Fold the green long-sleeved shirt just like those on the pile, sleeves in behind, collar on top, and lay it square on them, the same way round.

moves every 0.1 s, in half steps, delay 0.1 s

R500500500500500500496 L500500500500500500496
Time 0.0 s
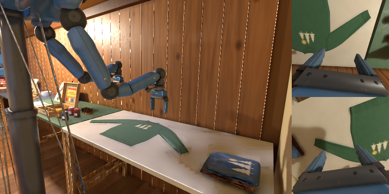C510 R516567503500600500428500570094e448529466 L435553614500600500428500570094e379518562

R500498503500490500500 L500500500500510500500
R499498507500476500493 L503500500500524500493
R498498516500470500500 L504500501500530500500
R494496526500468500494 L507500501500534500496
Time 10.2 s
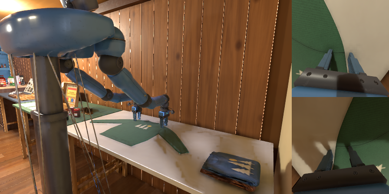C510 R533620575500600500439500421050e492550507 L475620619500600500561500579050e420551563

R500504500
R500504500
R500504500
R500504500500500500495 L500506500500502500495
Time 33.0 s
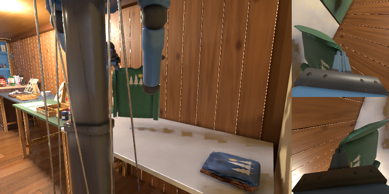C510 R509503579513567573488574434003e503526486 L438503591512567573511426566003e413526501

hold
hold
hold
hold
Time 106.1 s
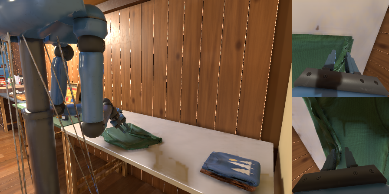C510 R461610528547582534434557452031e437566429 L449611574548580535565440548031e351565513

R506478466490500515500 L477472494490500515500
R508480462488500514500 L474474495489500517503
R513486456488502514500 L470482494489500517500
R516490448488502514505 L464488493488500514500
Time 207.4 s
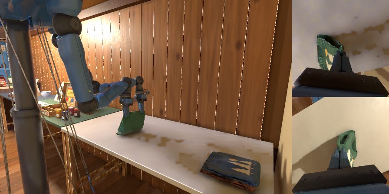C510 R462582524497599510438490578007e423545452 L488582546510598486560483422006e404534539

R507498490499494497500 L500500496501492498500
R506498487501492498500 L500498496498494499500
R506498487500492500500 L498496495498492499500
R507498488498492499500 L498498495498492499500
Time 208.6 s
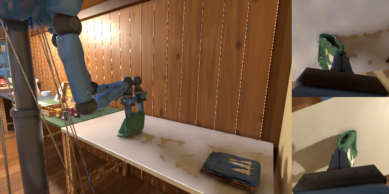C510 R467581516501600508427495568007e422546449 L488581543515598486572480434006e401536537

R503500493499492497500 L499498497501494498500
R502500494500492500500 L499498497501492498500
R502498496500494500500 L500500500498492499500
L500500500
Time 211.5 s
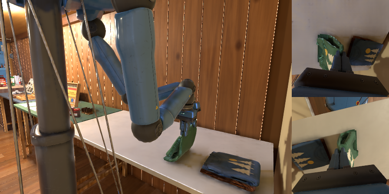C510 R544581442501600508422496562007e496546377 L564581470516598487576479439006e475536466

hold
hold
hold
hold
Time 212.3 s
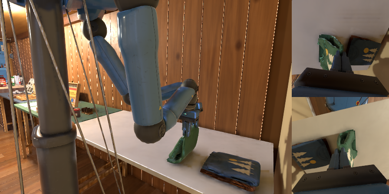C510 R545581440501600508422496562007e499546374 L565581469516598487576479439006e478536463

hold
hold
hold
hold
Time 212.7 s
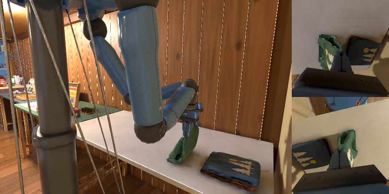C510 R545581441502600508422497562007e499546374 L565581469517598486576479439006e478536463

hold
hold
R500496500 L500496500
R500486500e500486500 L500486500e500486500
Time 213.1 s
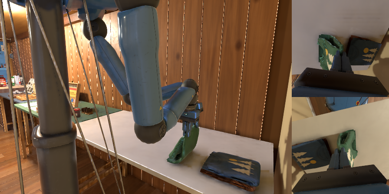C510 R545581440501600508422496562007e499546374 L565581469516598487576479439006e478536463

R500470500e500470500 L500470500e500470500
R498458499e500460500 L498458499e500460500
R498458499e500460500 L498458499e500460500
R498466499e498462499 L498466499e500462500
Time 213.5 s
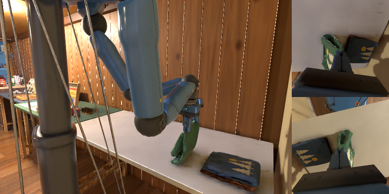C510 R545574440502600508422496562007e499540375 L565574469517598487576479439006e478531463

R500482500e498478499 L500482500e500478500
hold
hold
hold
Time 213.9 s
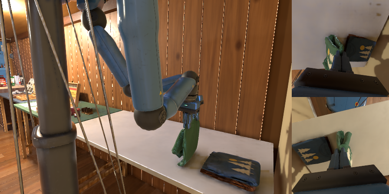C510 R545571440502600508422496562007e499535374 L565571469516598487576479439006e478526463

hold
hold
hold
R498498499 B502496500
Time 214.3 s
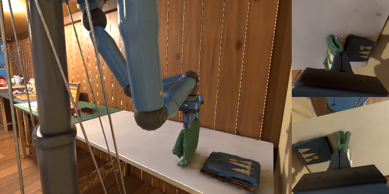C510 R545570440502600508422496562007e499535374 L565571469516598487576479439006e478526463

B507485500
B513471500
B519459500
B522451500
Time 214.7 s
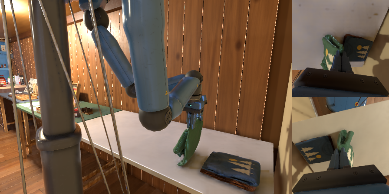C510 R551570436502600507421497562007e505535370 L571570465517597486576478439006e483526459

B523449500
B521453500
B518461500
B513473500
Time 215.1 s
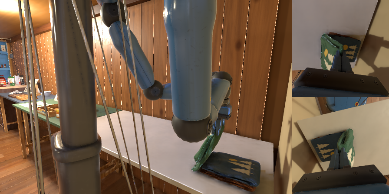C510 R574571420501600508422496562007e524535357 L594571449516598487576479439006e503526445

B506487500
hold
hold
hold
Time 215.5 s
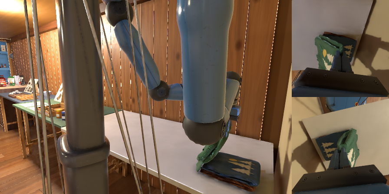C510 R578571418501600508422496562007e531535352 L598571446516598487576479439006e510526440

hold
hold
hold
hold
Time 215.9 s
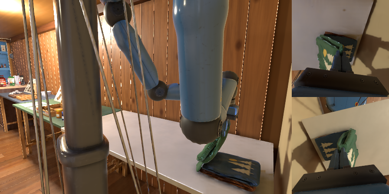C510 R577570418502600508422496562007e531535352 L597570446517598487576479439006e509526441

hold
hold
hold
hold
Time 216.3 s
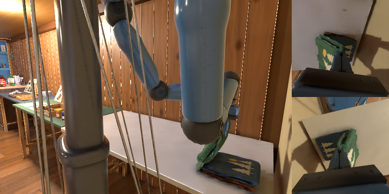C510 R577570418502600508422496562007e531535352 L597570446517598487576479439006e510526440

hold
hold
hold
hold
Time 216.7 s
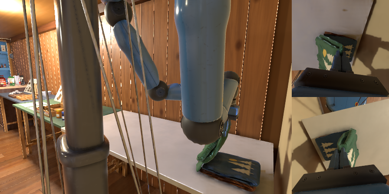C510 R577570418501600508422496562007e531535352 L597571446516598487576479439006e510526440

hold
hold
hold
R503500497499500497500 L503500497
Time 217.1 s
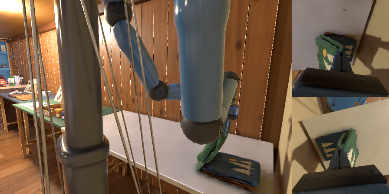C510 R577570418502600508422496562007e531535352 L597570446517598487576479439006e510526440

R506500496497500497500 L506500496499500497500
R508500492497500497500 L509500493497500497500
R511502490497500497500 L510502491
R514502487497500497500 L514502488499498497500
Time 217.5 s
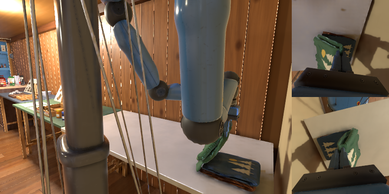C510 R579571417504600506422499562007e531535352 L599571445518597485576477439006e510526440

R517502486497500497500 L517502486499498497500
R518504484497500497500 L521502483497500497500
R520504485497498497500 L521504483
R520504485496498494500 L520504485499500497500
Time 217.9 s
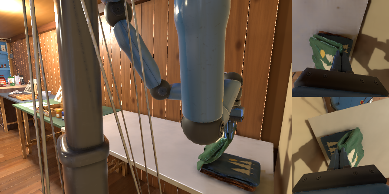C510 R582572414506600504422502562007e531535351 L603572442519597484576475440006e512524440

R520504485 L520504485499498497500
R517506486497500497500 L517504486497498497500
R514506487495500496500 L516506487497500497500
R514508487495500496500 L516506487
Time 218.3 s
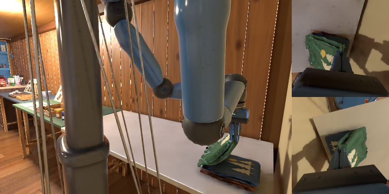C510 R587573411509600501421506562007e531535351 L607573439521596483576473441006e515523439

R516508487497500497500 L516508487499500497500
R516512487498500495500 L516512487
R516516487496500494500 L517516486497500497500
R514518487495500496500 L517518486
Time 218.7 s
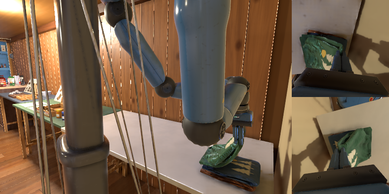C510 R590576408512599499422510561007e531535350 L611576436522596482575471441006e517521438

R516518487495500496500 L516518487499500497500
R516518487 L516518487499500497500
R514518487497500497500 L516520487497498497500
R514518488495500496500 L516518489
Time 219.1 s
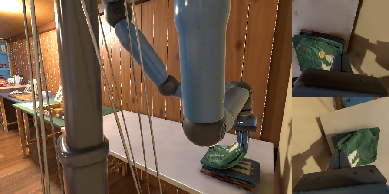C510 R594580405515599496422514561007e531535350 L614580433524595481574469441006e520519438

R513518490495500496500 L513516490499500497500
R510514491496500494500 L510514491499500497500
R508512492 L510512491497500497500
R507508494497500497500 L507508494
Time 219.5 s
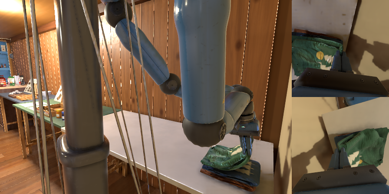C510 R597584403518598493423518561007e531535349 L617584431526594480574467442006e523518437

R504504495495500496500 L503504497499500497500
R501502498 L503502499
hold
hold
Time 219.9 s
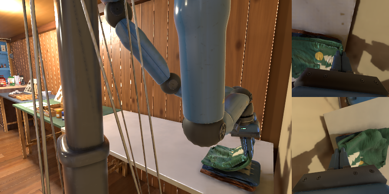C510 R597585402520598491423521560007e531535350 L618585430527594479574466442006e523517437

hold
R500500500
R500510500e500510500 L498510499e500510500
R500526500e500526500 L500526500e500526500
R500538500e500538500 L500538500e500538500
R500542500e500542500 L500542500e500540500
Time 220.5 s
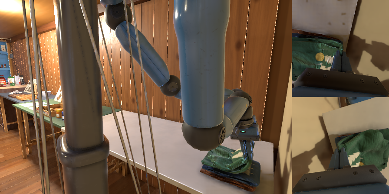C510 R597589402520598491423521560007e531538350 L618589430527594479574466442006e524520437

R500538500e500540500 L500538500e500540500
R498524499e500532500 L500526500e500534500
R498508499
hold
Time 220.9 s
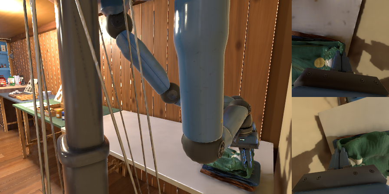C510 R598596402520598491423521560007e531546350 L618596430527594479574466442006e523528437

hold
hold
hold
hold
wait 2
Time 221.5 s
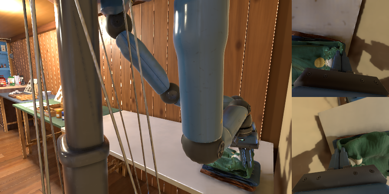C510 R597596402520598491423521560007e531547349 L618596430527594479574466442006e523528437

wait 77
R501500498498500499500 L503500499
R504502495 L504502495498500499500
R507506494499500497500 L507504494
R509506495497500497500 L509506493499500497500
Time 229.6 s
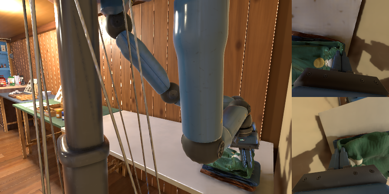C510 R598596402520597490423522560007e531547350 L619596430527594478574465442006e524528437

R509508493 L510506491499500497500
R510508491497500497500 L512506492497500497500
R508510491 L512508492
R508510492499500497500 L509510493
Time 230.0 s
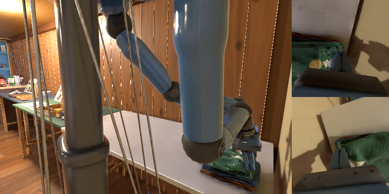C510 R600598400522597489424525560007e531547350 L621598428529593477573463442006e526526437

R508510492497500497500 L509510493499500497500
R507512494 L509510493
R507512494497500497500 L507512494499500497500
R508514492 L507514494
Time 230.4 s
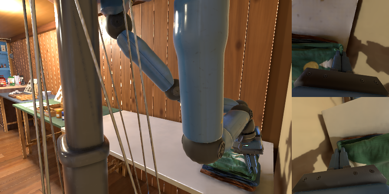C510 R602600399524596488424527560007e531547349 L623600427530593476572462442006e529524436

R505514493497500497500 L507514494496500498500
R504514495 L507512494
R504514495496500498500 L506510496499500497500
R504512495 L505508498
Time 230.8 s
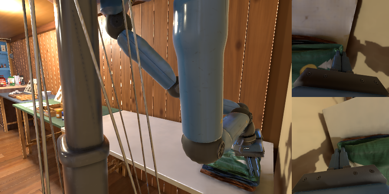C510 R603603398527595486425529559007e531547349 L624603425531592475572460443006e532521436

R502510496498500499500
hold
L503508497
hold
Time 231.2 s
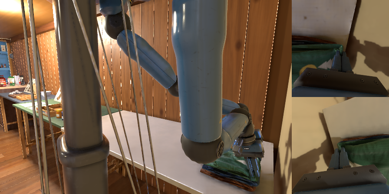C510 R603603398528595485425531559007e531547349 L625603425532592475571460443006e533520436

hold
hold
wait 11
R504510495 L503504497498498499500
R505508493497502501505 L503504497498498499506
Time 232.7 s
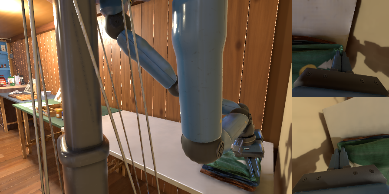C510 R603603398528595486425531559007e531547349 L625603425532592475572460443006e533520436

R506506492 L504502495
R506504492497500501512 L506500496498500499512
R506502492 L506498496
R506502492499502502516 L504498495500500500514
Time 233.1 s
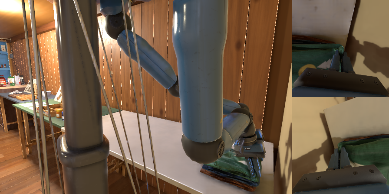C510 R604603397527595485425531559016e532547350 L626603424532591474572459444017e533520436

R502502494 L502500494
R502502496498500499507 L502498496500500500507
R503500497 L503496497
R502500496 L502498496
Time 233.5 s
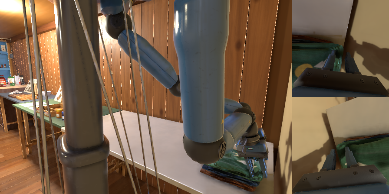C510 R605602396527595484426531560031e532547349 L627602423532591475572459444032e533520436

R502498496 L502496496
R501498498 L503496499
R501496498 L501494498
R500492500 L501492498
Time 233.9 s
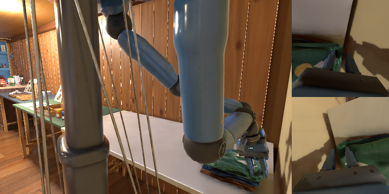C510 R606601396527595484426531559032e532547349 L627601423532591475572459444032e533519435

R497488501501500503500 L497488501
R497484501503500503500 L497482503501500503500
R495478502 L494478504503500503500
R492474503501500503500 L493472506503502503500
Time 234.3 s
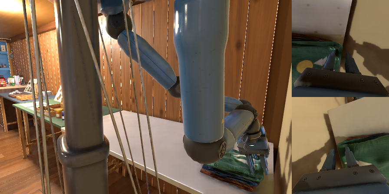C510 R605598396526596485425529560032e532547349 L627598423531592475572460444032e532521435

R491470505503500503500 L491472507503500503500
R491468505503500503500 L491470507
R491472505 L491474507501500503500
R491476505501500503500 L492476508503500503500
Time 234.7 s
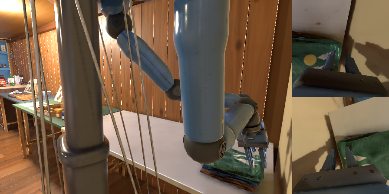C510 R603592397524596487425527560032e532547350 L625591425530593477573462443032e529524435

R494482504503500503500 L494482504503500503500
R497488501503500503500 L496488500
R498496499 L497494501501500503500
hold
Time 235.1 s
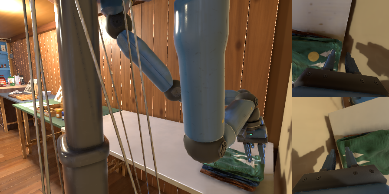C510 R602588397522597488424524561032e533546350 L624588426528594478574465442032e528525435

hold
hold
R494496504502500501506 L496498505502498501505
R490494509504500502511 L490494509503496503511
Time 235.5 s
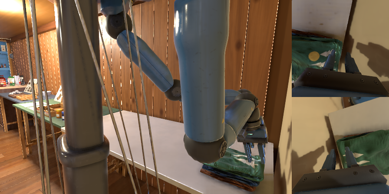C510 R602588397521597489424524561032e533546350 L624588426527594479574466442032e528524435

R484490513506500502500 L480490515502494505500
R478488517506498502516 L473484523503494503516
R473486521506498502500 L463482530505494504500
R470482524505500504506 L459482535504494506510
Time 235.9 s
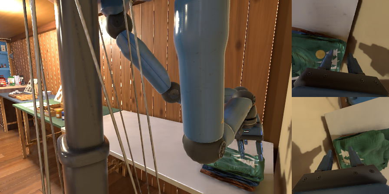C510 R598586401520598492423520561048e532547350 L619585430525595482578469445048e525527436

R467482525505500504500 L456484536502494505500
R466486529506498502506 L456486538502494505505
R466490529506500502500 L455488539504494506500
R467492527505500504500 L454492537505494504503
